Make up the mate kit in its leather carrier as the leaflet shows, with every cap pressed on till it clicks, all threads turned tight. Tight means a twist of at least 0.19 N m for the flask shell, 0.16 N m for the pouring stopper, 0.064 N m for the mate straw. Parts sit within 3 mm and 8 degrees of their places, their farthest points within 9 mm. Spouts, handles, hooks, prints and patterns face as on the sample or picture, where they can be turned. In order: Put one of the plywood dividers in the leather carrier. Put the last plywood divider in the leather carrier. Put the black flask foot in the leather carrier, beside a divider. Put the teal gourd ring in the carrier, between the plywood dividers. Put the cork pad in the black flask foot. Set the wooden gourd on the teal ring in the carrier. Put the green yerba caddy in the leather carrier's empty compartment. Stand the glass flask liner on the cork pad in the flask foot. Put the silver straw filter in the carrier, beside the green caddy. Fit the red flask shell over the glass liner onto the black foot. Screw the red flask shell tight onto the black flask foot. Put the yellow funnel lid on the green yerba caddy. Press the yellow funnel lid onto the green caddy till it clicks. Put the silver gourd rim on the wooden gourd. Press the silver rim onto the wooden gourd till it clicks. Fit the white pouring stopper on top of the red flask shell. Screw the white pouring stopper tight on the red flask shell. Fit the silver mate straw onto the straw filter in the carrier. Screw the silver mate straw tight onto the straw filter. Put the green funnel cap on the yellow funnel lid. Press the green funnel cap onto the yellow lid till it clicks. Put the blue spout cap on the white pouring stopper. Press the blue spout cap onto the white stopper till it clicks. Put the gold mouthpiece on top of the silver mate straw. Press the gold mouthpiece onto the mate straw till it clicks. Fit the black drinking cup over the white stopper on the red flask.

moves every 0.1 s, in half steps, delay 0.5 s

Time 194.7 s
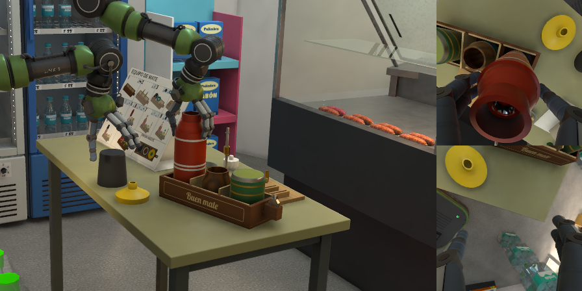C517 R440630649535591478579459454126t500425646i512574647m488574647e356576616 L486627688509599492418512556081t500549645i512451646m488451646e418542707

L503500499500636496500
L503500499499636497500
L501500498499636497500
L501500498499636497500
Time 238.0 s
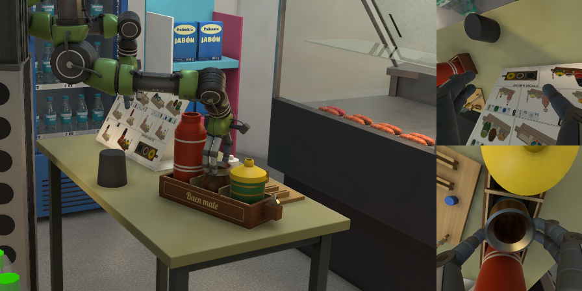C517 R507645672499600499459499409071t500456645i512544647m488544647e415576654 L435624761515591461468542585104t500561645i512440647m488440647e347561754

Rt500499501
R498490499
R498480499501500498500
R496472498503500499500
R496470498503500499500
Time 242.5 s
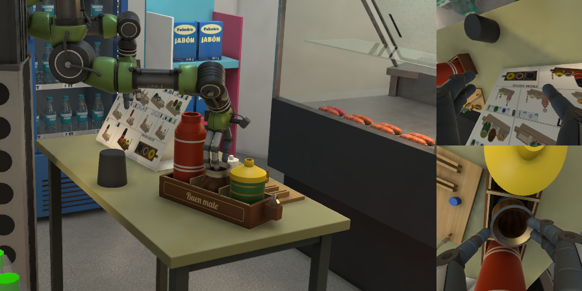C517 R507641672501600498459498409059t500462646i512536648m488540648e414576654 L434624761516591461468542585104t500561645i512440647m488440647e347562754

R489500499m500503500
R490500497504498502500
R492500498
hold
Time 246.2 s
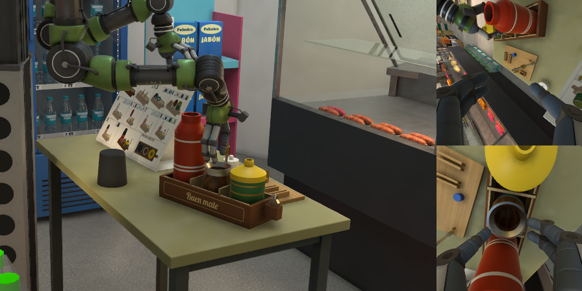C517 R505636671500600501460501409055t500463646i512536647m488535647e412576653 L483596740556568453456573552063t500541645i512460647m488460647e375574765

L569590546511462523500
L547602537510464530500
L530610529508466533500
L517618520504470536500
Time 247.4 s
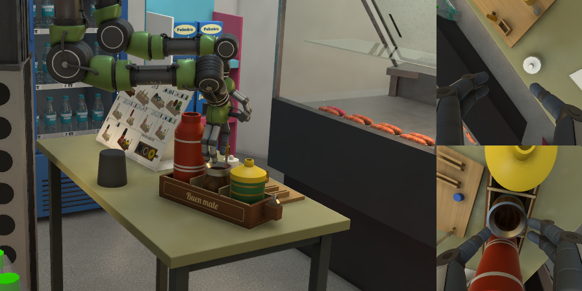C517 R505636671500600501460501409055t500463646i512536647m488535647e412576653 L518634757544590495413544522064t500541645i512460647m488460647e422573761

L496512500
hold
hold
hold
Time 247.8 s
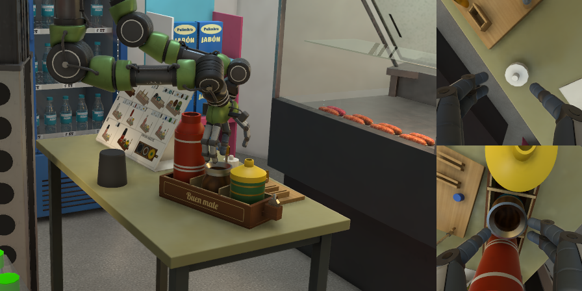C517 R506636671500600501460501409055t500463646i512536647m488535647e412576653 L516655757525597497404525512064t500541645i512460647m488460647e437567760

L499510502
L498524504
L496538503
L497544501
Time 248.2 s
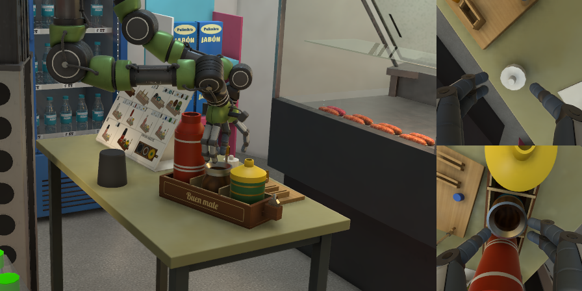C517 R505636671500600501460501409055t500463646i512536647m488535647e412576653 L516657757522597497403523511064t500541645i512460647m488460647e441565760

L497540501500498500500
L500530500
L497518501
hold
hold
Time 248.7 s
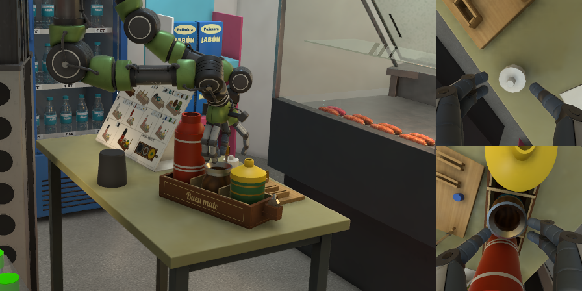C517 R505636671500600501460501409055t500463646i512536647m488535647e412576653 L516661757522597497403522511064t500541645i512460647m488460647e443564760

hold
hold
hold
R499490493 L498498499t500495500i500505500m500505500
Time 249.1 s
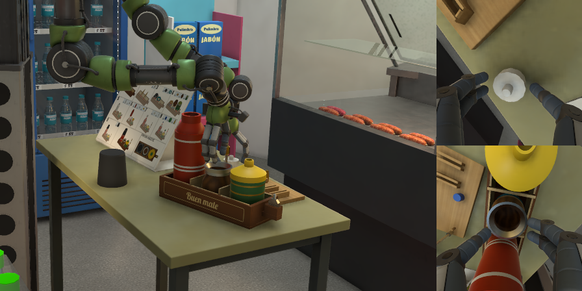C517 R506636671500600501460501409055t500463646i512536647m488535647e412576653 L516667757522597497403522510064t500541645i512460647m488460647e449560760

R498478481 L496500498
R497466461 Lt500495500i500505500m500505500
R496460442 Lt500495500i500505500m500505500
R496458437 Lt500495500i500505500m500505500
R496460442498500499500 Lt500495500i500505500m500505500
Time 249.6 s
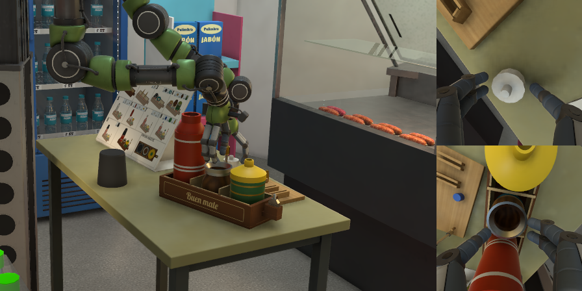C517 R505636671500600501460501409055t500463646i512536647m488535647e412576654 L516667757522597497403522510063t500541645i512460647m488460647e449560760

R497470456 Lt500495500i500505500m500505500
R497482470 Lt500500501i500505500m500501500
R499492484 Lt500497499i500503499m500503499
Lt500490497i500507498m500507498
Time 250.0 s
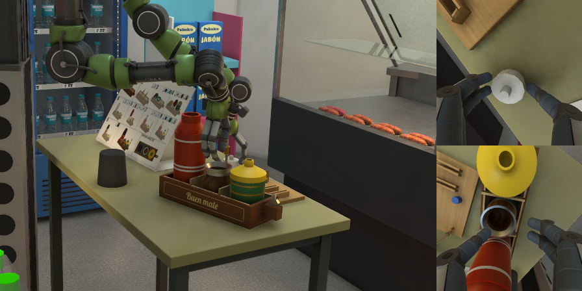C517 R505631664500600501460501409055t500463646i512536647m488535647e412576654 L516668757522597497403522510051t500534645i512466647m488467647e449560760

Lt500483495i500511497m500512497
L497494501t500483495i500512497m500512497
L500480500m500513497
L501460498501498498500t500484496i500513497
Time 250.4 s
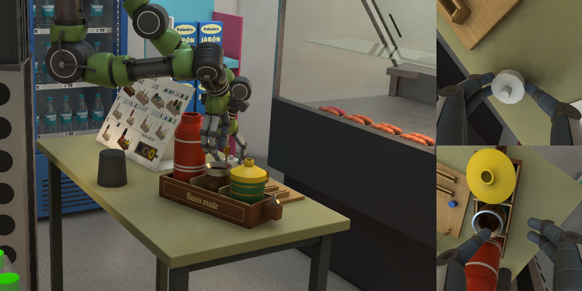C517 R505626657500600500460500409055t500463646i512536647m488535647e412576654 L516668757522597497403522510046t500532646i512470647m488469647e449560760

L509436487500492496500
L520416474500484496500
L535404457499478493500
L548400444500472491500
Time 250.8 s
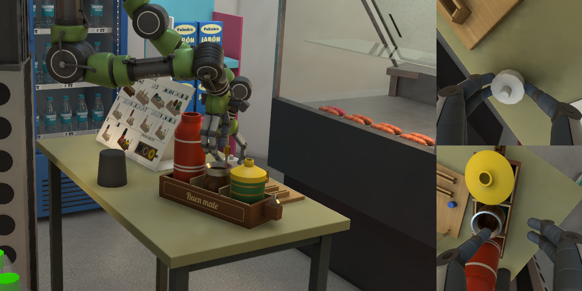C517 R505626656500600500460500409055t500463646i512536647m488535647e413576654 L516667757522597497403522510043t500530645i512471646m488470646e449560760

R498500499 L555400434500470491500
L561402428500468491500
L560404425500468491500
L558404424500468491500
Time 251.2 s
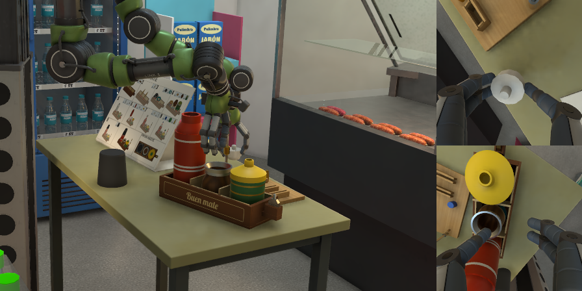C517 R505626656500600500460500409055t500463646i512536647m488535647e413576654 L517659755524597499403524506043t500530645i512471646m488470646e442564760

L556404423500470491500
L556404423502472492500
L557404421502472492500
L557406421502472492500
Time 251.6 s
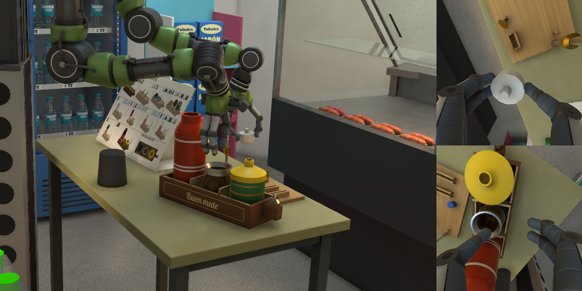C517 R505626656500600500460500409055t500463646i512536647m488535647e413576654 L528640743529596504405529488043t500530645i512471646m488470646e444563756

L555406420502472492500
L555408422502474492500
L550416427504476493500
L546430436503478495500
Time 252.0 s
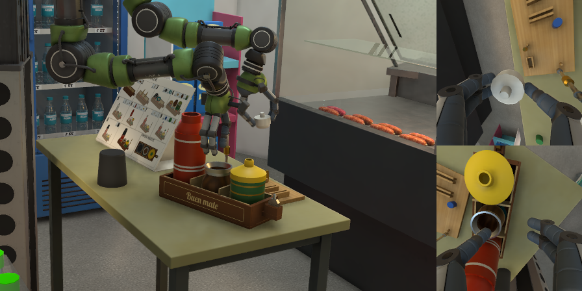C517 R505626656500600500460500409055t500463646i512536647m488535647e412576654 L538624730533594511410534472043t500530645i512471646m488470646e451558750

L533456452503482495500
L521480468500486496500
L507496486
L502500496499496497500
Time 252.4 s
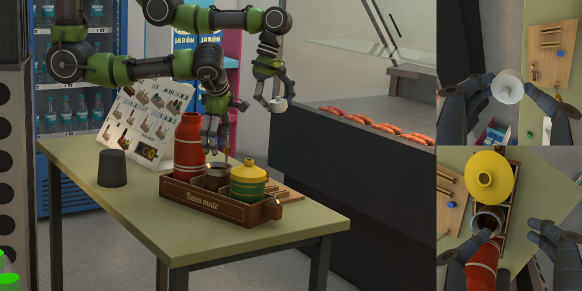C517 R505626656500600500460500409055t500463646i512536647m488535647e412576654 L549608716534592518418539458043t500530645i512471646m488470646e460548742

hold
hold
hold
hold
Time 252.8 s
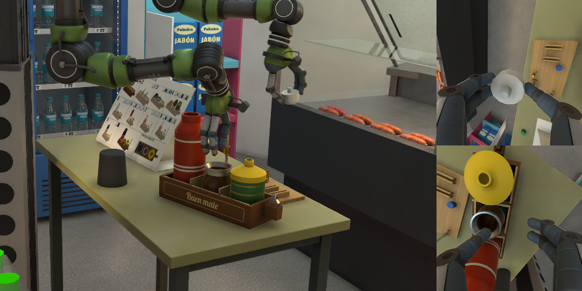C517 R505626656500600500460500409055t500463646i512536647m488535647e412576654 L554601708535591523424542450043t500530645i512471646m488470646e467538736

hold
L496498503
hold
L496498504
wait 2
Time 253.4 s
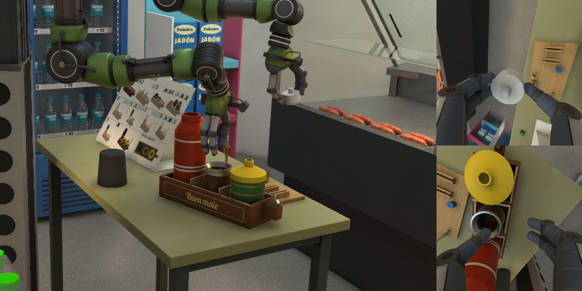C517 R505626656500600500460500409055t500463646i512536647m488535647e412576654 L555601708535591523425542449043t500530645i512471646m488470646e468537735

hold
hold
B495497500
B488492500
B478485500
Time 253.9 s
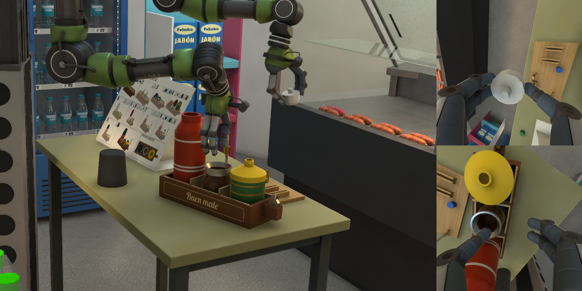C517 R505626656500600500460500409055t500463646i512536647m488535647e412576654 L555601708535591523425542449043t500530645i512471646m488470646e467538735

B470480500
B461475500
B455470499
B449466499
B446464500
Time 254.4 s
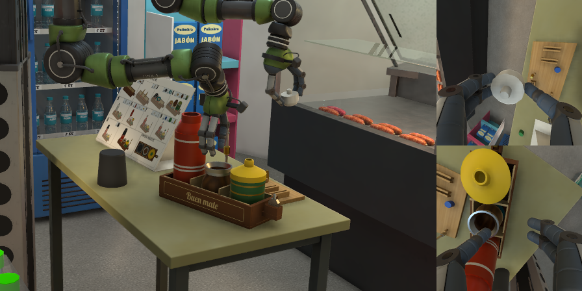C517 R503627654500600500460500409055t500463646i512536647m488535647e410576652 L553602706535591523425542449043t500530645i512471646m488470646e465538734

B443463500
B442462500
B442461500
B444462500
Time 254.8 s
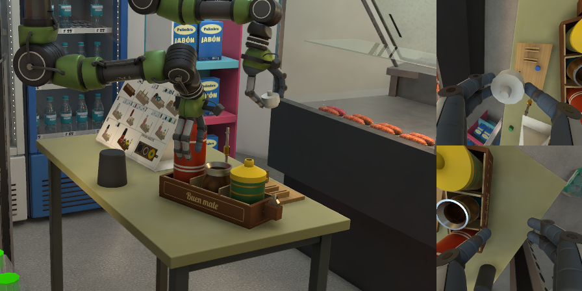C517 R487626640500600500459500409055t500463646i512536647m488535647e396576640 L537601692535591523425542450043t500530645i512471646m488470646e452539722

B447465499
B451469499
B457472500
B465476500
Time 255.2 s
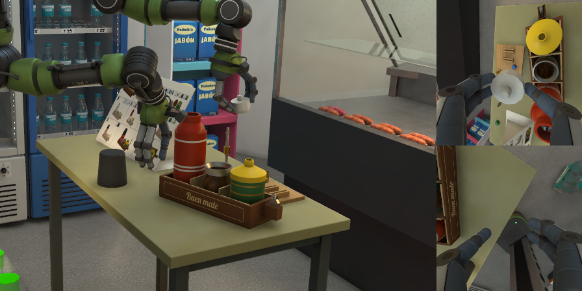C517 R466626621500600500459500409055t500463646i512536647m488535647e376576621 L516601673535591523425542450043t500530645i512471646m488470646e431538702

B473482500
B481488500
B490494500
hold
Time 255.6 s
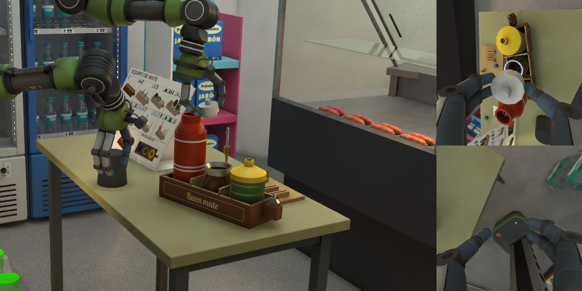C517 R446626603500600500459501409055t500463646i512536647m488535647e356576603 L496601654535591523425542450043t500530645i512471646m488470646e411538684

hold
hold
hold
L493494496
